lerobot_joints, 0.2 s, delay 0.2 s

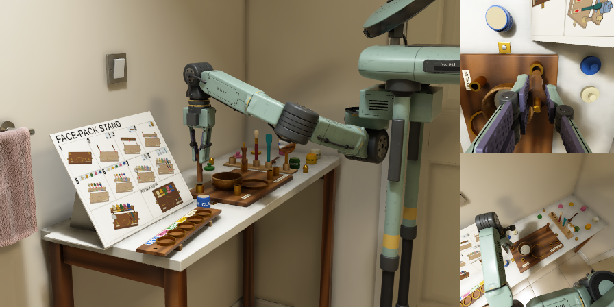R joints -79 106 73 92 73 105 73, 665 255 931, 0 -1 -100, 100 -1 1, 19. Torso joints 544. Base. Camera -208 1742 1324, 45 -87 -22, -89 -46 0
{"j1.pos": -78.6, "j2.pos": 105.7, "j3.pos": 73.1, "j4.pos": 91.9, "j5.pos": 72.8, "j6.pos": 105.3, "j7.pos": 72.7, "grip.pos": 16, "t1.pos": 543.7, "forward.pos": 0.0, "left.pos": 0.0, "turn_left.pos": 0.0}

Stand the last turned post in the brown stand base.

{"j1.pos": -78.8, "j2.pos": 105.7, "j3.pos": 73.2, "j4.pos": 91.7, "j5.pos": 73.1, "j6.pos": 105.4, "j7.pos": 73.2, "grip.pos": 8, "t1.pos": 543.7, "forward.pos": -0.1, "left.pos": 0.2, "turn_left.pos": 0.0}
